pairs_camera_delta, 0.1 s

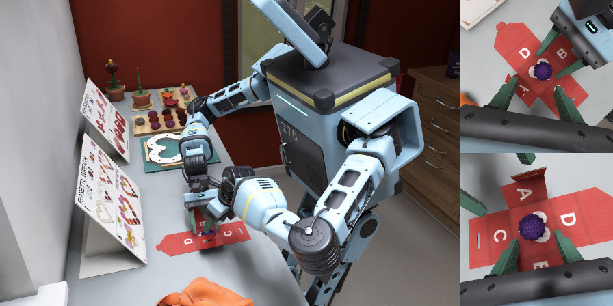R -80 245 1285, 16 98 -9, -97 14 -22, 62. L -46 213 1197, -33 69 64, 62 -35 70, 65. Base. Camera 860, -2 -87 -49

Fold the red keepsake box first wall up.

R: position x=+0 y=+4 z=+3 rotation rx=+0.6 ry=+0.0 rz=+0.3 | L: position x=+13 y=+6 z=-2 rotation rx=+0.3 ry=-13.4 rz=-5.8 grip=+1 | base forward=+0 left=+0 turn_left=+0.0
